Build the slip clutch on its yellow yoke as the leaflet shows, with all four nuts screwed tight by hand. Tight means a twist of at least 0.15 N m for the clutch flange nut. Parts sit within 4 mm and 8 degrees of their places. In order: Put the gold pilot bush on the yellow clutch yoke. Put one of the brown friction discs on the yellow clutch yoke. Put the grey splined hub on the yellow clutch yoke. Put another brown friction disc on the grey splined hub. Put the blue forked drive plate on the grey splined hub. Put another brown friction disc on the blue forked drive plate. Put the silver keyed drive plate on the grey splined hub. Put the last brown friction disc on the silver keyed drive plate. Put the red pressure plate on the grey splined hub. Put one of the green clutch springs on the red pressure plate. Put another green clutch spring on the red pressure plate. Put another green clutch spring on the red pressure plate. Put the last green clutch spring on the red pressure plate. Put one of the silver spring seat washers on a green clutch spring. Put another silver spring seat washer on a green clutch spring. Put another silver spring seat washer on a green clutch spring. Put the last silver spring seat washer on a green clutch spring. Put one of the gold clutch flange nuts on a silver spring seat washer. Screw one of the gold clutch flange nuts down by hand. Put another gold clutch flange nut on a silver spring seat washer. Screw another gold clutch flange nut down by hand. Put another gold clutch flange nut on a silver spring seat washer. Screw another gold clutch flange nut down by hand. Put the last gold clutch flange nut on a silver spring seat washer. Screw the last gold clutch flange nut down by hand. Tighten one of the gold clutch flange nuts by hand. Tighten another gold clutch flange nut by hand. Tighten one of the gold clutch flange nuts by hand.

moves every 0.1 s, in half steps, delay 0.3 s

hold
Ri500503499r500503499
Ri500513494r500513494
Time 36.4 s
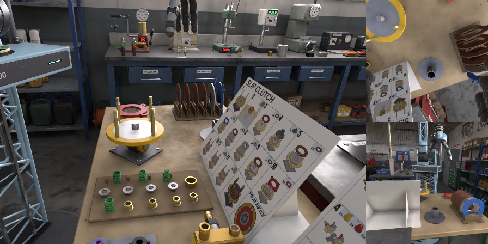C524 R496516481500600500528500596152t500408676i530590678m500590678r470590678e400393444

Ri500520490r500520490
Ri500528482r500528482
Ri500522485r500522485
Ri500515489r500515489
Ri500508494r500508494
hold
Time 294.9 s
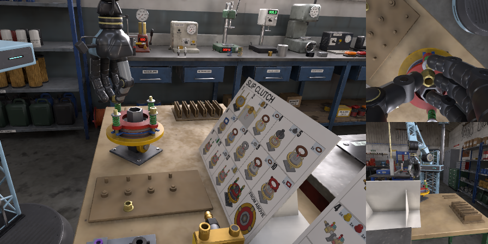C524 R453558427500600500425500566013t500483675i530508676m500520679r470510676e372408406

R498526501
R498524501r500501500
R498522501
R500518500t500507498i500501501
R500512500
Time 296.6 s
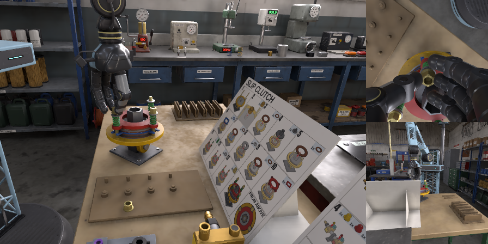C524 R452567427500600500437500577014t500482676i530510677m500519679r470512677e377411407

R499502498500606500500t500506498
R499502498500606500500r500499500
R498502501501604502500t500506498i500499500
R498500501501604502500
R498502501498606501500
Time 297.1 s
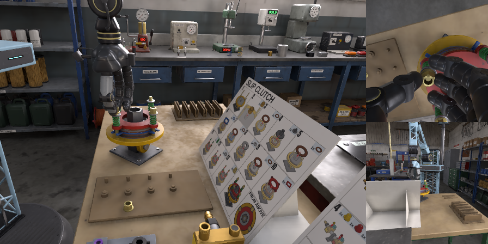C524 R451567427501600500521499598014t500482676i530510677m500519679r470512677e379407419

R498502501498606501500
R498502501500604500500m500490496
R498502501501604502500
R499502502501604502500
R499502502500604500500t500505498i500501500m500488496r500501500
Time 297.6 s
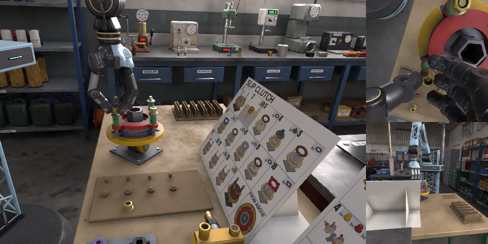C524 R451567427501600500592499539014t500482676i530509677m500519679r470511677e381405431

R499502502498604501500
R501502502499604502500
R501502504501604502500
R501502502500606500500t500507498i500499500m500487496r500499500
R501502502500606500500t500508497
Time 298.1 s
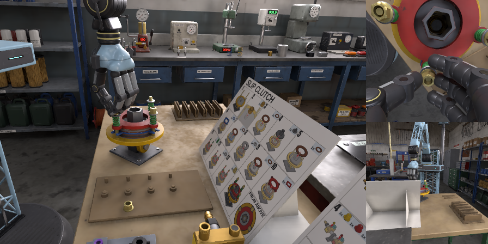C524 R451567427501600500586500449014t500482676i530510677m500520678r470512677e383404442

R501502504501604502500
R501502502501604502500m500488496
R501502502499604502500t500507498
R501502502498604501500
R501502502500604500500t500506498m500489497
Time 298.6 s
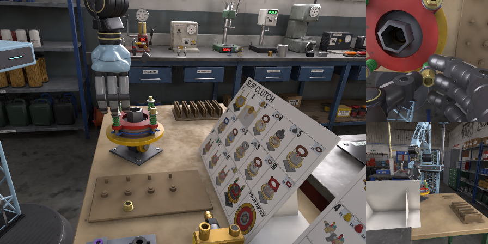C524 R452567427501600501508501400014t500482676i530509677m500520678r470511677e386406454

R501502502501604502500t500505498i500501500r500501500
R502504501501604502500
R502504501501604502500t500505498
R500502500500586500500m500489496
R501504502500546500500
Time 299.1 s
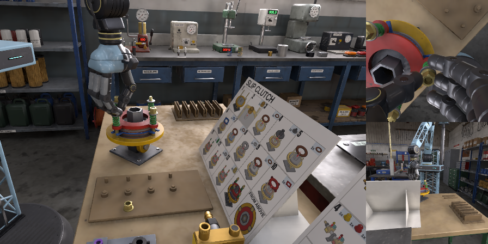C524 R452567427500600500424501435014t500482676i530509677m500520679r470511677e389408466

R501502502500514500500
R501502502t500506498m500487496
Ri500499500r500499500
R501502502500494500500t500503499m500493498
R501502504500488500500t500501500i500501500m500499500r500501500
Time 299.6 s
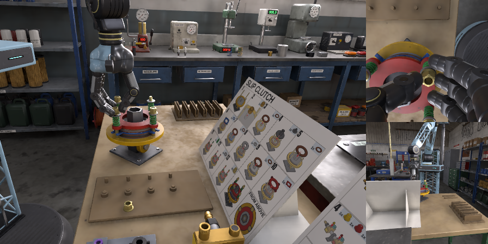C524 R452567427501600500401501489014t500482676i530510677m500520678r470512677e391411474

R499502504500484500500t500499500i500501500m500501500r500501500
R497502505500480500500i500502500r500502500
R497502503500464500500t500498500i500502500m500500499r500502500
R496500499500430500500i500502500m500501500r500502500
R495500497500404500500t500495500i500505500m500505500r500505500
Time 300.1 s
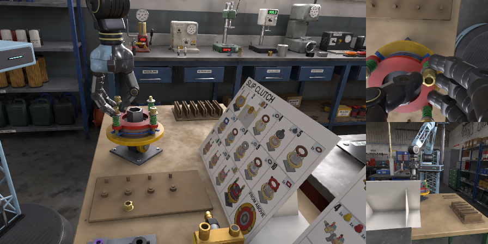C524 R452567427501600500401501483016t500482676i530510677m500521679r470512677e391411473

R497500497502394499500t500491499i500512501m500508500r500510501
R498498499502394499500t500490499i500512501m500506499r500510501
R499498498499394498500t500494499m500502499
R500500500499394498500t500499500i500505501m500499500r500504501
R500500500502394499500m500498500
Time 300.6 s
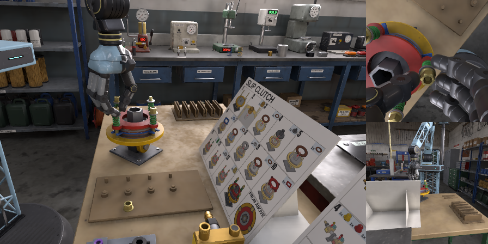C524 R451567427500600500432500427025t500477676i530516677m500525679r470517677e389408465

R499498498502394499500
R499498496500394500500
R499500498500394500500m500499500
R502500499502394499500
R501500498502394499500
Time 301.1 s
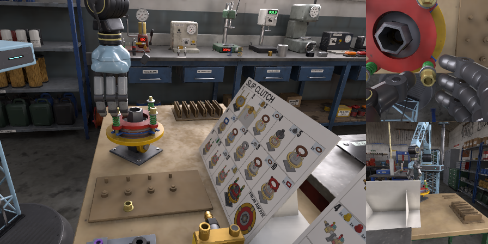C524 R451567427500600500521500402031t500472676i530525678m500527678r470525678e386405452

R499498498501394498500
R500498500499394498500
R502500499500394500500
R501500498500394500500
R501500498500394500500
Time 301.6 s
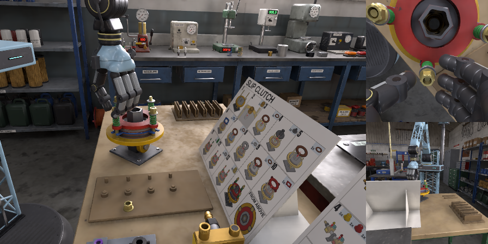C524 R451567427500600500592500461030t500472676i530525678m500526678r470525678e383405441

R500498500500394500500
R501500502500394500500
R502500499502394499500e492510444
R502500499502394499500
R501500498500394500500
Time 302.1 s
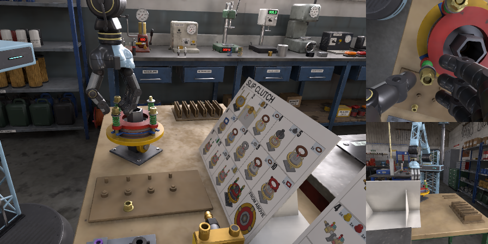C524 R452567427500600500584500554030t500472676i530525678m500526678r470525678e381405430

R501500502500394500500
R499500502500394500500
R500500500500394500500
R500500500500394500500
R501500502500394500500
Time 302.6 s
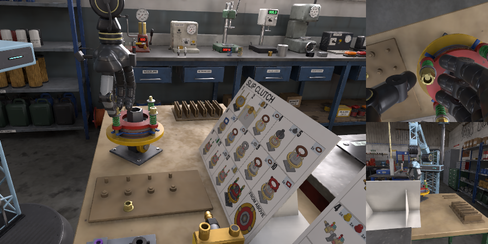C524 R452567427500600500504500600030t500472676i530525678m500526678r470525678e379408417

R498502501502396499500
R498500499502398499500
R500500500500400500500
R500500500500398500500
R501500502500404500500
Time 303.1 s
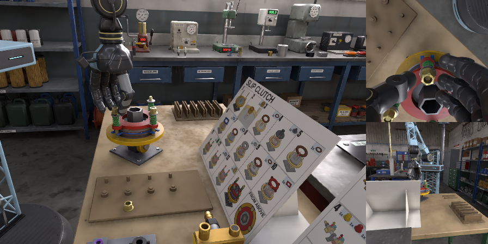C524 R452567427500600500420500560030t500472676i530525678m500526678r470525678e377412403

R498500499500440500500e492520461
R498500501500478500500
hold
hold
R500500500499494498500t500501500i500498500m500499500r500498500
